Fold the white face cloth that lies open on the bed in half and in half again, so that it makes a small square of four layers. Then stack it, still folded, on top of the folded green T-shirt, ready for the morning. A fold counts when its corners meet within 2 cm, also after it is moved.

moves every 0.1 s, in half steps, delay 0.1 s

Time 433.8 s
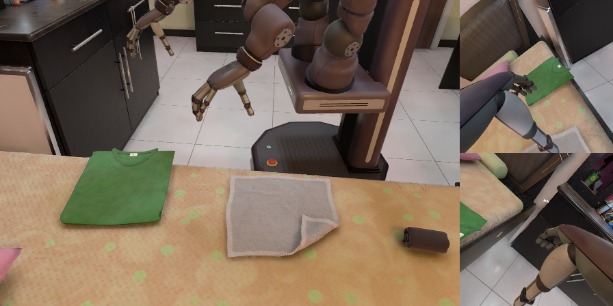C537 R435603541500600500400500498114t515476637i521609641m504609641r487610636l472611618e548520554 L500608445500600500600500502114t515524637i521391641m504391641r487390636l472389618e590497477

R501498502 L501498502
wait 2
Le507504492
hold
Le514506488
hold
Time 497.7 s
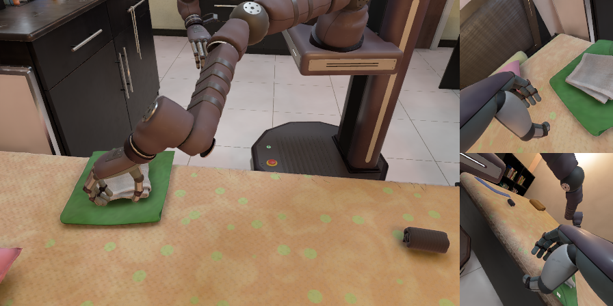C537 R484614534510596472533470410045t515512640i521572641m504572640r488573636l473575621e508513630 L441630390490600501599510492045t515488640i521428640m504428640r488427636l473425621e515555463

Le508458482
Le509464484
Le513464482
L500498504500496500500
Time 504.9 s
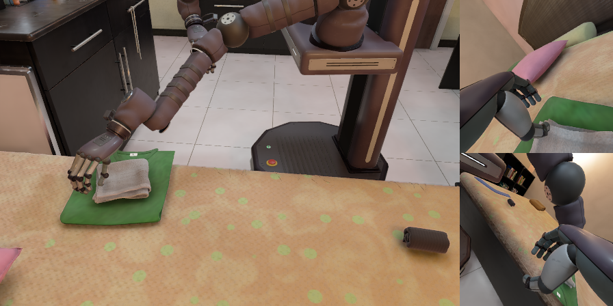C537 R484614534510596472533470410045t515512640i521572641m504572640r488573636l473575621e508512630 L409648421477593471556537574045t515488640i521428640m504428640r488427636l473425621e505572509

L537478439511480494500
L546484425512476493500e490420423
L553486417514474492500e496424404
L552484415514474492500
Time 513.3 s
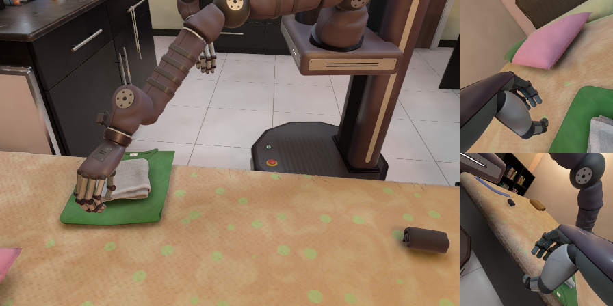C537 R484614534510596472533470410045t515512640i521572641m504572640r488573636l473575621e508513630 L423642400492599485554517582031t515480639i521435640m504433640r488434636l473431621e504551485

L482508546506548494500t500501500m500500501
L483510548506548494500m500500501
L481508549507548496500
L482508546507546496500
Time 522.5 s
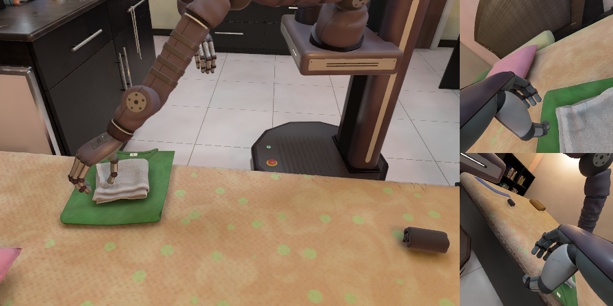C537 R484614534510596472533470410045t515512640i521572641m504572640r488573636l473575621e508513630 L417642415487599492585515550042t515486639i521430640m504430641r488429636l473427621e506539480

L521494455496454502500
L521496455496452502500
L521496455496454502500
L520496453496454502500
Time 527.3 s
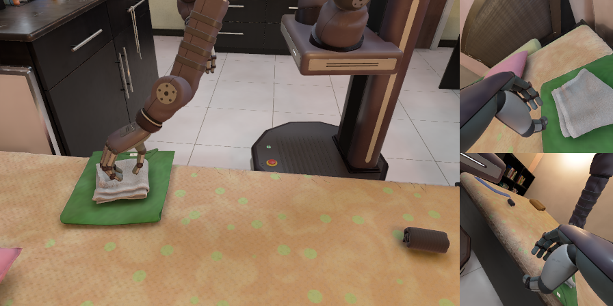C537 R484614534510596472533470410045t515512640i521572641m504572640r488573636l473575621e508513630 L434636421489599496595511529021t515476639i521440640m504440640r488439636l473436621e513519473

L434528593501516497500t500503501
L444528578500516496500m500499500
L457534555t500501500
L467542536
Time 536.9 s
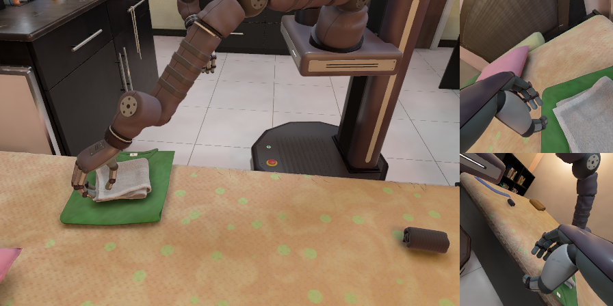C537 R484614534510596472533470410045t515512640i521572641m504572640r488573636l473575621e508513630 L418644413491600497593510536022t515476639i521440640m504439640r488439636l473436621e514539464

L496512518500510500500e503518489
L489524531501516497500r500498500e511532483
Re498500501 L486530537501520497500e507544487
L488536536501520497500e503550496
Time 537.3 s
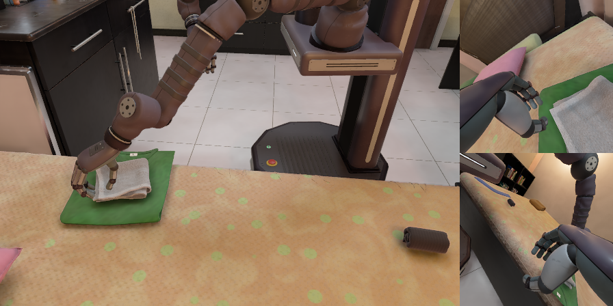C537 R484614534510596472533470410045t515512640i521572641m504572640r488573636l473575621e508512629 L417646415491600497594509532025t515478639i521438640m504438640r488436636l473434621e514541462

L491532530501516497500e496546509
L497530520502510499500e495544507
L500526512
L503524505
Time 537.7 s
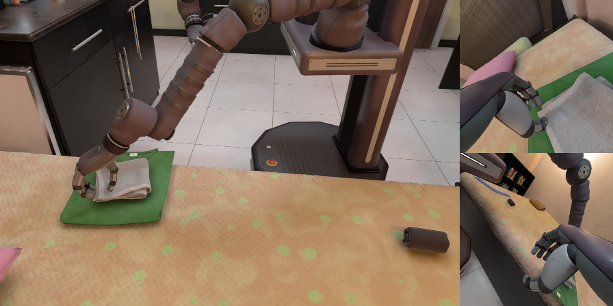C537 R484614534510596472533470410045t515512640i521572641m504572640r488573636l473575621e508512630 L415652420493600498597507523026t515478639i521438640m504438640r488436636l473434621e514548462

L502520504
L502512504
L502506504
hold
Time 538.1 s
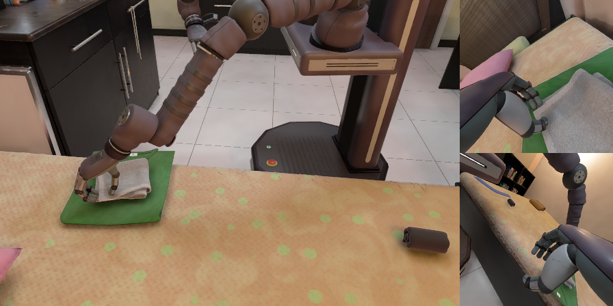C537 R484614534510596472533470410045t515512640i521572641m504572640r488573636l473575621e508512630 L415656421493600499597507522026t515478639i521438640m504438640r488436636l473434621e514553463

hold
L505496502t500495500i500504500m500505500r500505500l500505500
L508496502
L511496503i500504500m500505500r500505500l500505500
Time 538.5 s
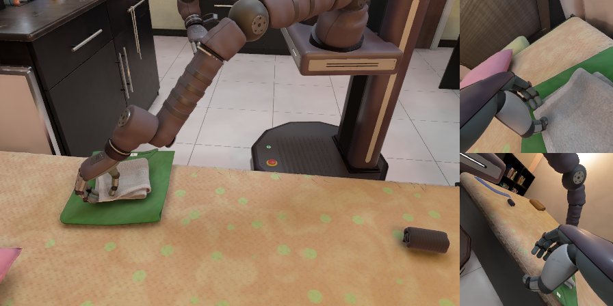C537 R484614534510596472533470410045t515512640i521572641m504572640r488573636l473575621e508512630 L415657421492600499597508522024t515478639i521438640m504438640r488437636l473435621e514553463

L511496503t500496500i500504500m500505500r500505500l500506500
L512498505i500504500m500505500r500505500
L511498503t500497500i500504500m500505500r500505500l500506500
L511496503t500497500i500504500m500505500r500505500l500506500
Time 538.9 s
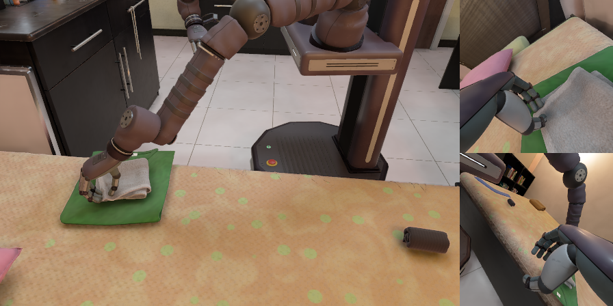C537 R484614534510596472533470410045t515512640i521572641m504572640r488573636l473575621e508512630 L417657421492600499597508522012t515472639i521444640m504446641r488445636l473443621e515551461

L511496503t500496500i500504500m500505500r500505500l500506500
L509496504i500504500m500505500r500505500l500506500
L507498505t499496500i500505500m500506500r500505500l500506500
Lt499496500i500505500m500506500r500505500l500505500
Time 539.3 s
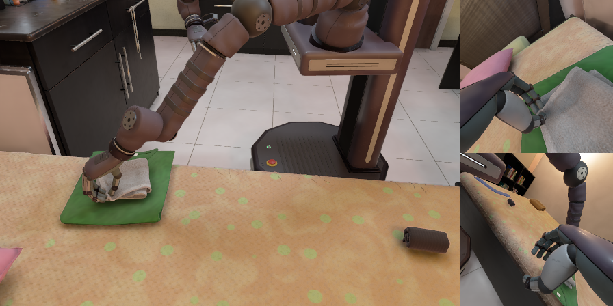C537 R484614534510596472533470410045t515512640i521572641m504572640r488573636l473575621e508512630 L418656421492600499597508522003t516468639i521449640m504451641r488451636l473450621e516549460

Lt500495500i500505500m500506499r500505500
L502490504t500494500i500506500r500504500
L501484502t500498499i500507499
L499478503t500493498i499504498m501504498
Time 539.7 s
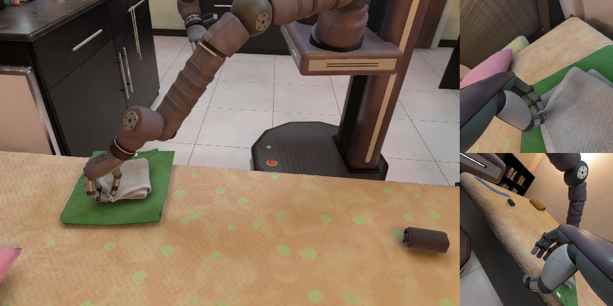C537 R484614534510596472533470410045t515512640i521572641m504572640r488573636l473575621e508512630 L418656421493600499597508522000t515469641i522452642m503455642r488457636l473455621e516549460

L500478504t500486496i498506497m501505498
L500482504t501481495i498508496m501505498
Lt501481495m501506497
hold
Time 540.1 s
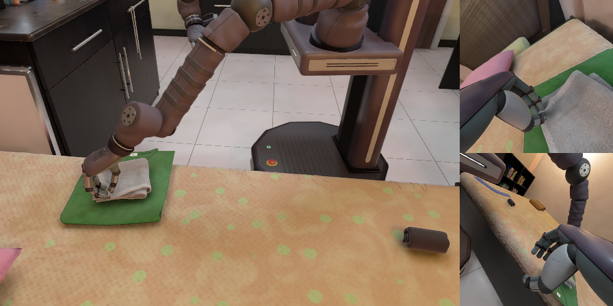C537 R484614534510596472533470410045t515512640i521572641m504572640r488573636l473575621e508512630 L417653421492600499597508522000t515468641i521453642m504456642r488458636l473455621e516546460

Lt501482494
hold
hold
L497496506498504501500
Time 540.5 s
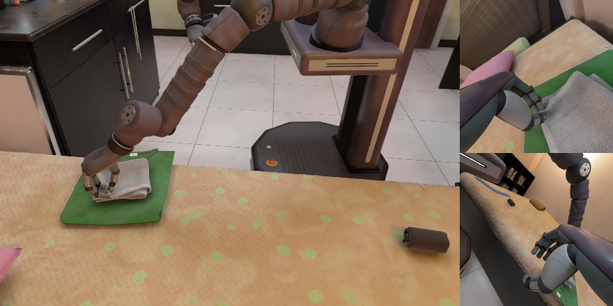C537 R484614534510596472533470410045t515512640i521572641m504572640r488573636l473575621e508512630 L417653421492600499597508522000t516468641i521453642m505456642r488458636l473455621e516546460

L491496509499508503500
L487498514498512505500
L485500515498514505500
L487502514498512505500
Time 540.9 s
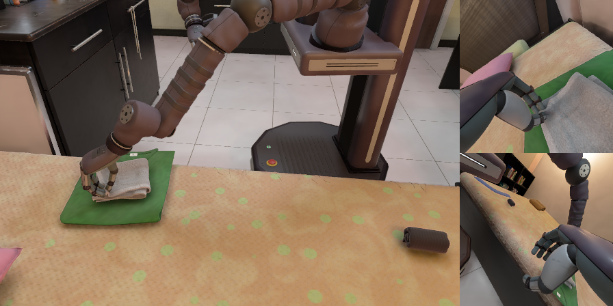C537 R484614534510596472533470410045t515512640i521572641m504572640r488573636l473575621e508512630 L416653422491600498598509518000t516468641i521453642m505456642r488458636l473455621e515547460

L489504513499510503500
hold
hold
hold
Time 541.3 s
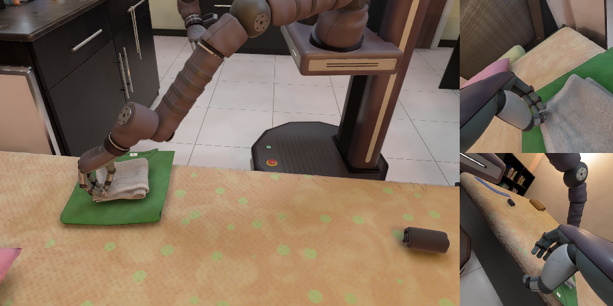C537 R484614534510596472533470410045t515512640i521572641m504572640r488573636l473575621e508512630 L413654424489599499599511512000t516468641i521453642m505456642r488458636l473455621e515551461

L501496502501500502500
hold
hold
Lt500485495i499507496m500504497r500498500l500498500
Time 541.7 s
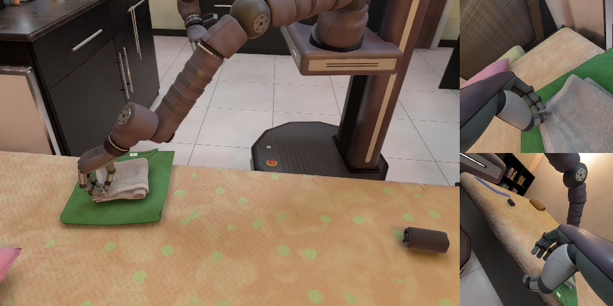C537 R484614534510596472533470410045t515512640i521572641m504572640r488573636l473575621e508512630 L413654424489599499599511512000t516468641i521453642m505456642r488458636l473455621e515551461

Lt500497498i500496498m499493499r499490501l500493500
Lt499511499i500485499m499483500r498477502l500481501
Lt499516499i500482499m500479500r500482500l500478500
Lt499517500i500485500m500484499r501490498l500484499
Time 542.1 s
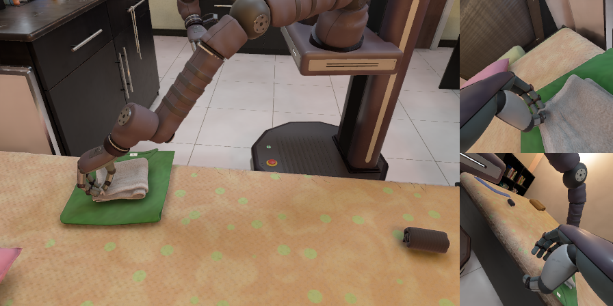C537 R484614534510596472533470410045t515512640i521572641m504572640r488573636l473575621e508512630 L413654424489599499599511512005t516468639i521447640m504449641r486447637l472447621e515551461

Lt500508500r501494499l500492499
Li500498500
hold
hold
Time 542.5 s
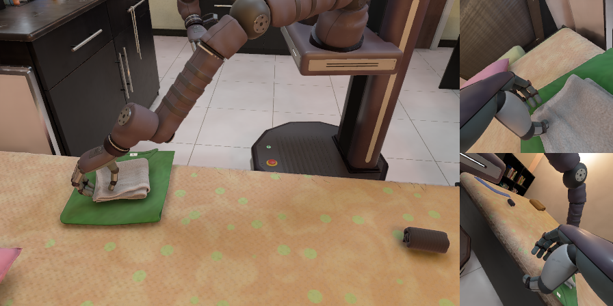C537 R484614534510596472533470410045t515512640i521572641m504572640r488573636l473575621e508512630 L413654424489599499599511512036t515484639i521432640m504433640r487434636l472430621e515551461

hold
L504486503
L503474505
L505462513499500498500e501456490
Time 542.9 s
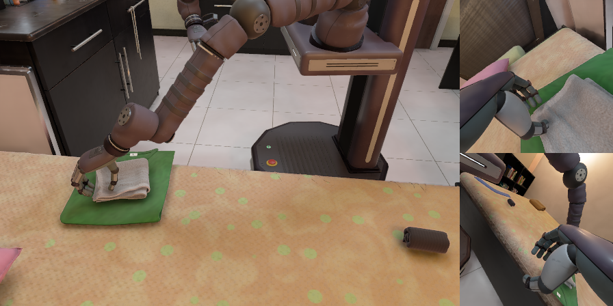C537 R484614534510596472533470410045t515512640i521572641m504572640r488573636l473575621e508512630 L413654424489599499599511512036t515484640i521432640m504433640r487433636l472430621e515551461

L510460527
L516470550501502493500e503440501
L522484570501504490500e486440524
L522498574500504488500
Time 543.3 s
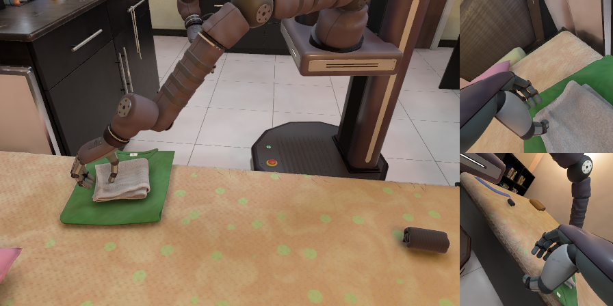C537 R484614534510596472533470410045t515512640i521572641m504572640r488573636l473575621e508513630 L414648427490599499599510512036t515484640i521432640m504433640r487433636l472430621e516543459

L520510562499502489500
L515520540
L509528525500502496500
L506534515
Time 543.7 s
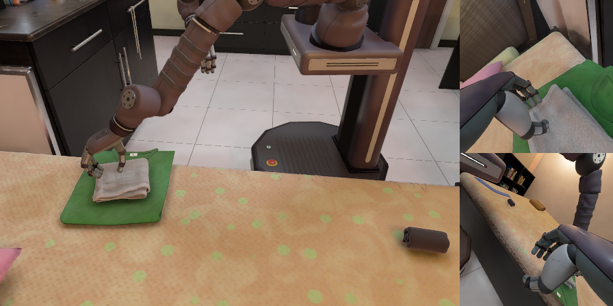C537 R484614534510596472533470410045t515512640i521572641m504572640r488573636l473575621e508512630 L417649438496600499599504511036t515484640i521432640m504433640r487433636l472430621e512536467

L504534507
L503526510500502500500
L504516511500506500500
L503506514501510502500
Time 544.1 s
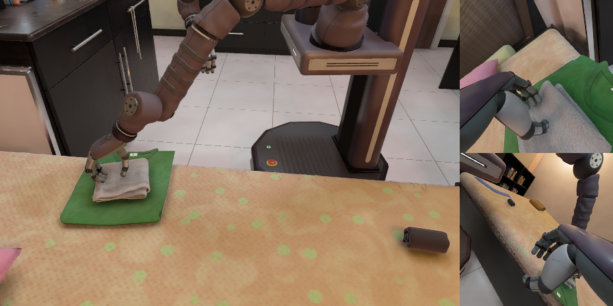C537 R484614534510596472533470410045t515512640i521572641m504572640r488573636l473575621e508512630 L418655440497600500599503510036t515484640i521432640m504433640r487433636l472430621e511541468

L502502517501514502500
L503500519500514500500
L502498517500512500500t500499500
L503498514500508500500
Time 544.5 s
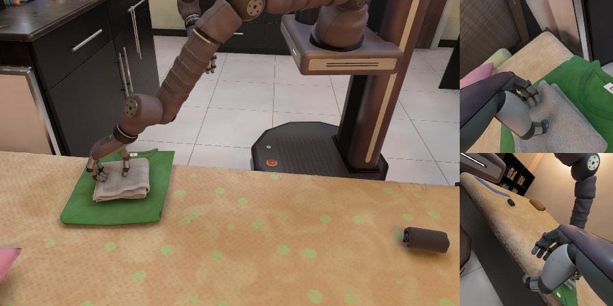C537 R484614534510596472533470410045t515512640i521572641m504572640r488573636l473575621e508512630 L418657442497600500600503503036t515484640i521433640m504433640r487433636l472430621e512542465

Li499501500
hold
Lt501500500
hold
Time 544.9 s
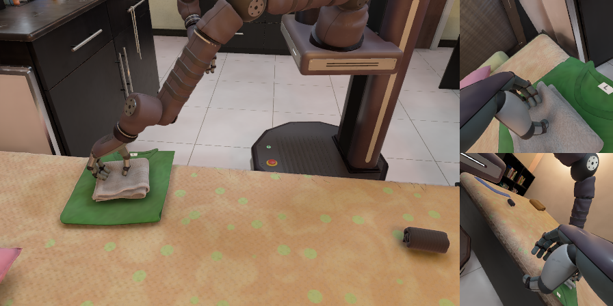C537 R484614534510596472533470410045t515512640i521572641m504572640r488573636l473575621e508512630 L418657443497600500600503499035t514483640i521433640m504433640r487433636l472430621e513542465

hold
hold
Li501500500
hold
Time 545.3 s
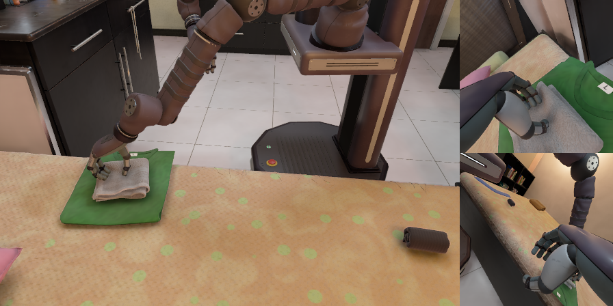C537 R484614534510596472533470410045t515512640i521572641m504572640r488573636l473575621e508512630 L418657443497600500600503499035t515483639i520433640m504433640r487433636l472430621e513542465

Lt501500500
hold
L503496505500504500500
L501496511500508500500
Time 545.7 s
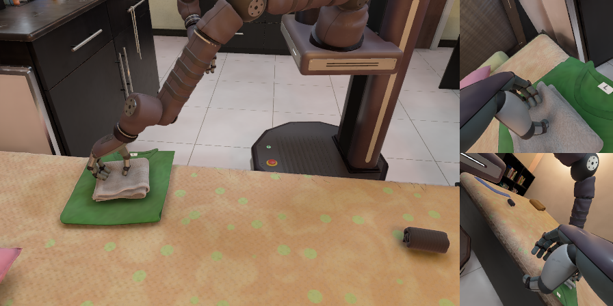C537 R484614534510596472533470410045t515512640i521572641m504572640r488573636l473575621e508512630 L418657443497600500600503499035t515483640i521433640m504433640r487433636l472430621e513542465

L500496513500510500500
L500494516500510500500
L500482513500508500500
L500466509
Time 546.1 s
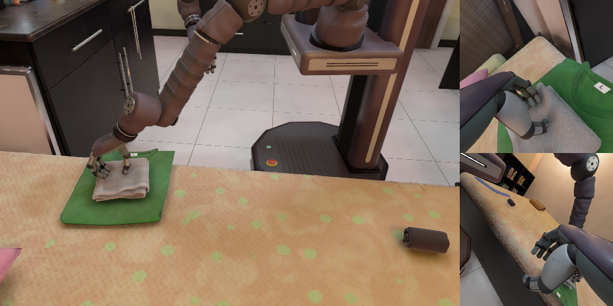C537 R484614534510596472533470410045t515512640i521572641m504572640r488573636l473575621e508512630 L417656445497600500600503494035t515483640i521433640m504433640r487433636l472430621e512542465

L503450501
L503440494
L507444483
L508452473499496503500t499500500
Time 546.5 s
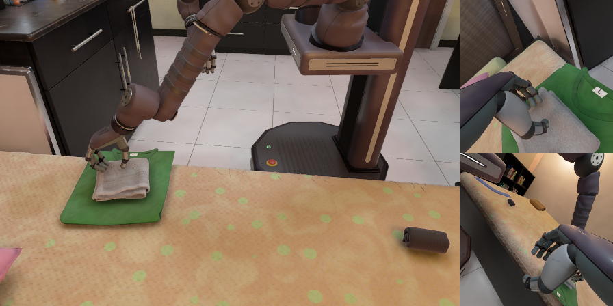C537 R484614534510596472533470410045t515512640i521572641m504572640r488573636l473575621e508512630 L417650445497600500600503492035t516483640i521433640m504433640r487433636l472430621e512536466

L507468471499490503500
L504480477499482503500
L503490485499476503500
L508498477496468502500
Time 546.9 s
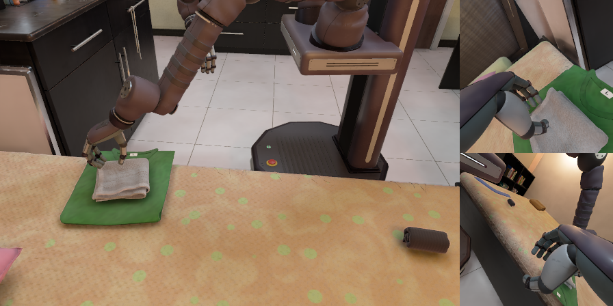C537 R484614534510596472533470410045t515512640i521572641m504572640r488573636l473575621e508512630 L418644441495600500600505497035t515483639i521433640m504433640r487433636l472430621e514531464

L514500463496460502500
L515496448495454503500
L513492436494452506500
L511488432494450506500
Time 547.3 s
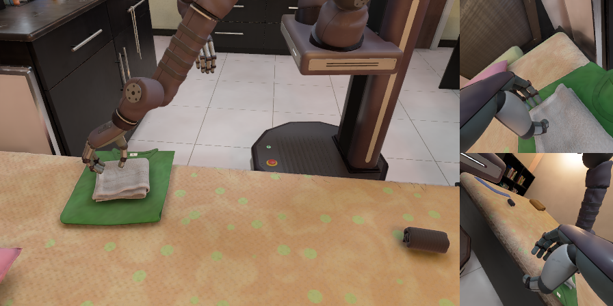C537 R484614534510596472533470410045t515512640i521572641m504572640r488573636l473575621e508512630 L419644435494600498598506518035t515483639i521433640m504433640r487433636l472430621e510529473

L511490433494450506500
L511490433494450506500
L511490433494450506500
L511490433494450506500
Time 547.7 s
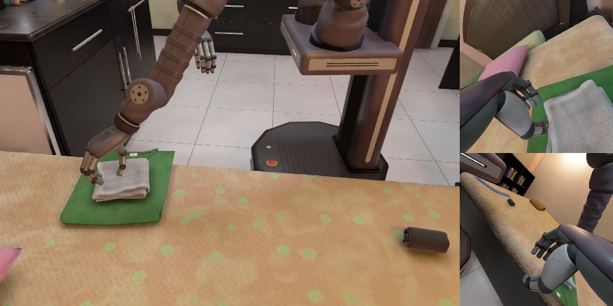C537 R484614534510596472533470410045t515512640i521572641m504572640r488573636l473575621e508512630 L421643424492600494589510545035t515483639i521433640m504433640r487433636l472430621e505533484

L509490433494450506500
L509492433494450506500
L508492434494452506500
L509492433494452506500
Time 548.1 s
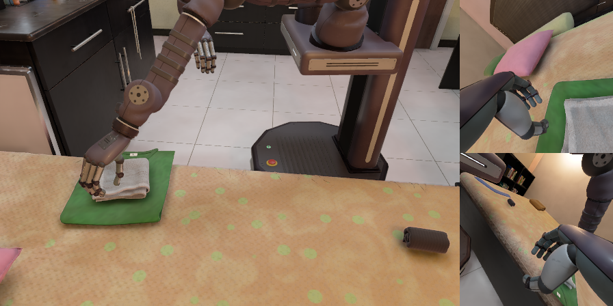C537 R484614534510596472533470410045t515512640i521572641m504572640r488573636l473575621e508512630 L423642412492599489572513569035t515483639i521433640m504433640r487433636l472430621e503542490

L510492435495452507500
L510494440494454506500
L511494444494458506500
L508494457496466505500
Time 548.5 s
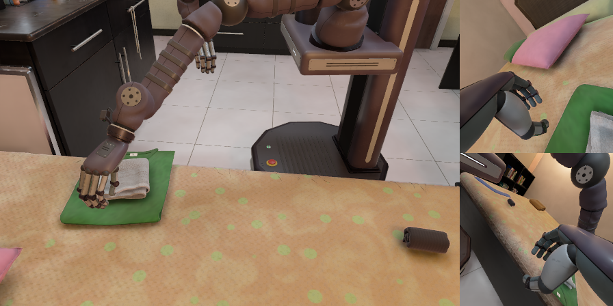C537 R484614534510596472533470410045t515512640i521572641m504572640r488573636l473575621e508512630 L425641400492599485549517585035t515483639i521433640m504433640r487433636l472430621e503553489

L506494469497476504500
L505496484
L505498493498494501500
hold
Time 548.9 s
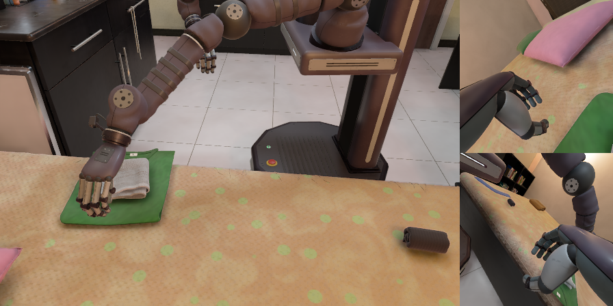C537 R484614534510596472533470410045t515512640i521572641m504572640r488573636l473575621e508512630 L425641394493598482534519592035t515483639i521433640m504433640r487433636l472430621e505560485

hold
L501496502
hold
L503496501500502500500
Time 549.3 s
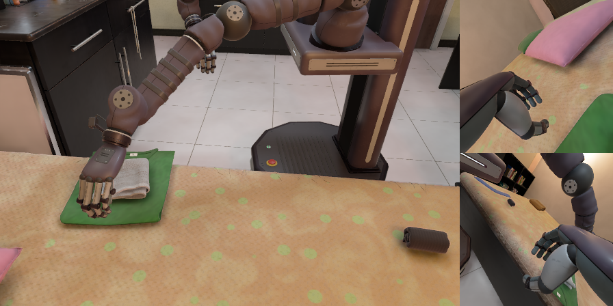C537 R484614534510596472533470410045t515512640i521572641m504572640r488573636l473575621e508512630 L426641394493598482533520592035t515483639i521433640m504433640r487433636l472430621e505560485

L505494502500506500500
L514490504500512500500
L523486505501520497500
L533482507501528497500
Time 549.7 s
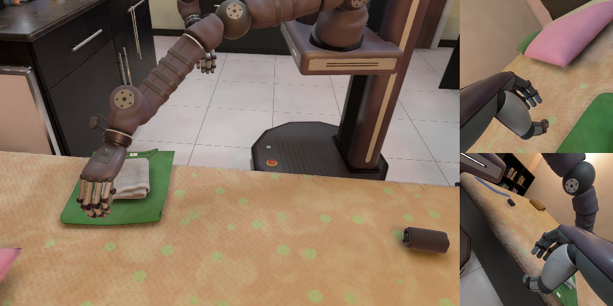C537 R484614534510596472533470410045t515512640i521572641m504572640r488573636l473575621e508512630 L426641394492598482536520591035t515483639i521433640m504433640r487433636l472430621e505558486

L543478508502536499500
L550476512502542499500
L552474513502544499500
L552476513504546498500
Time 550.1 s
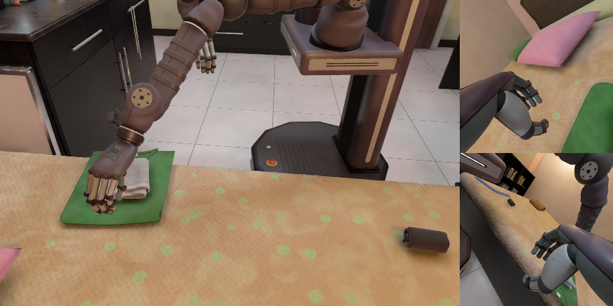C537 R484614534510596472533470410045t515512640i521572641m504572640r488573636l473575621e508512630 L432638395490598484553519583035t515483639i521433640m504433640r487433636l472430621e503546489

L552476513504546498500
L552476513504546498500e535410438
L551474511504546498500
L548476513504544498500
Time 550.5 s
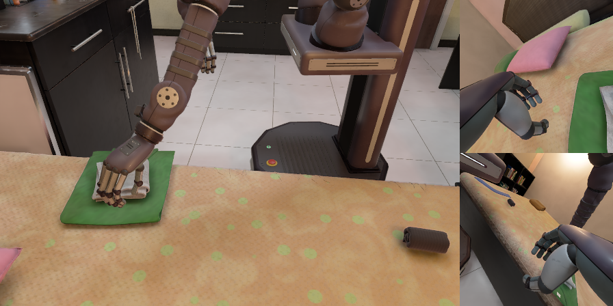C537 R484614534510596472533470410045t515512640i521572641m504572640r488573636l473575621e508512630 L441634396488598488573517566035t515483639i521433640m504433640r487433636l472430621e507529481

L544476510504540498500
L537480509504534498500
L529484507502526499500
L521490505503516501500
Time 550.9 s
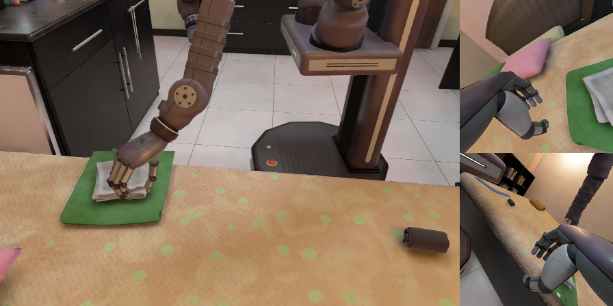C537 R484614534510596472533470410045t515512640i521572641m504572640r488573636l473575621e508512630 L448631399487599492587516547035t515483639i521433640m504433640r487433636l472430621e514518472

hold
hold
hold
hold
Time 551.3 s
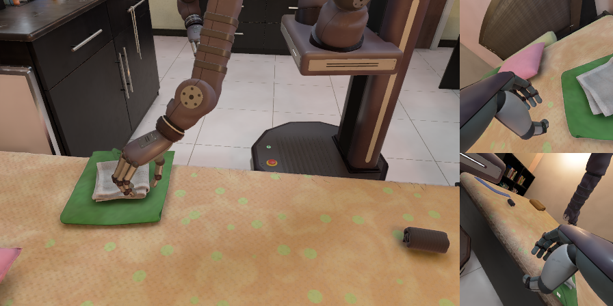C537 R484614534510596472533470410045t515512640i521572641m504572640r488573636l473575621e508513630 L450630399486599494590515540035t515483639i521433640m504433640r487433636l472430621e516515469

hold
L502496499
hold
L502496499
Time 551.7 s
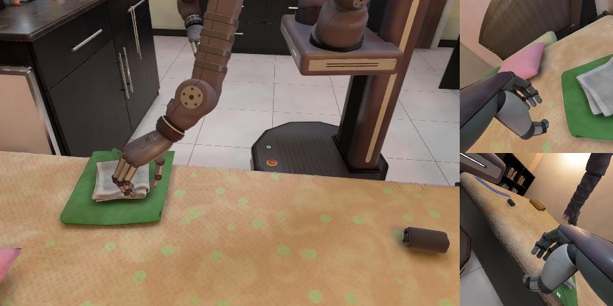C537 R484614534510596472533470410045t515512640i521572641m504572640r488573636l473575621e508512630 L450630399486599494590515541035t515483639i521433640m504433640r487433636l472430621e516515468

hold
hold
hold
hold
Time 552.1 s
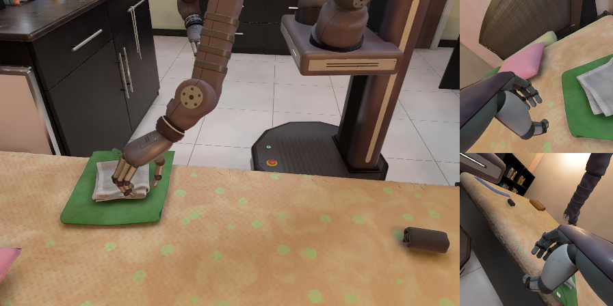C537 R484614534510596472533470410045t515512640i521572641m504572640r488573636l473575621e508512630 L450630399486599494590515541035t515483639i521433640m504433640r487433636l472430621e517515468

hold
hold
hold
hold
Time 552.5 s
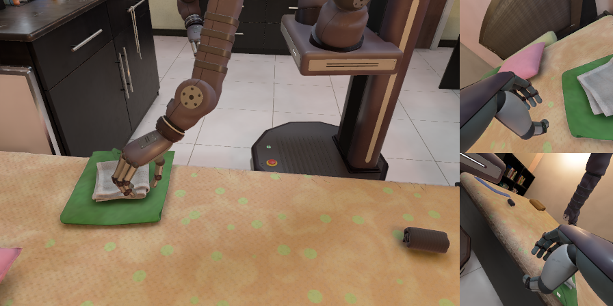C537 R484614534510596472533470410045t515512640i521572641m504572640r488573636l473575621e508512630 L450630399486599494590515541035t515483639i521433640m504433640r487433636l472430621e517515468

hold
hold
hold
hold
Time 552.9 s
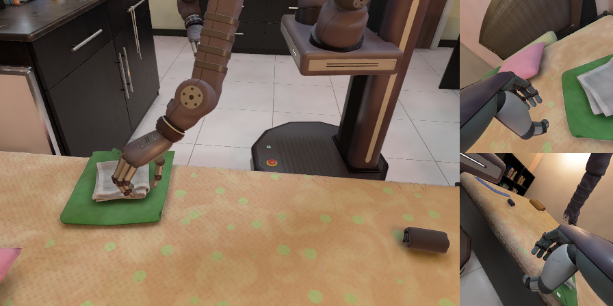C537 R484614534510596472533470410045t515512640i521572641m504572640r488573636l473575621e508512630 L450630399486599494590515541035t515483639i521433640m504433640r487433636l472430621e517515468

hold
hold
hold
hold
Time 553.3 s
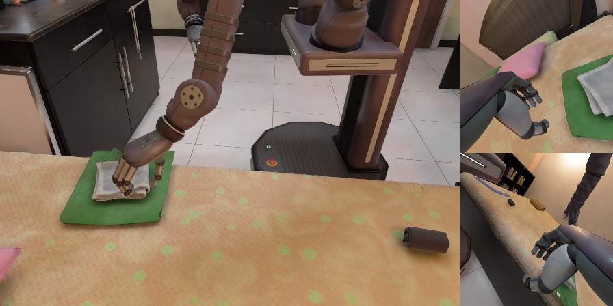C537 R484614534510596472533470410045t515512640i521572641m504572640r488573636l473575621e508512630 L451630399486599494590515541035t515483639i521433640m504433640r487433636l472430621e517515468

done
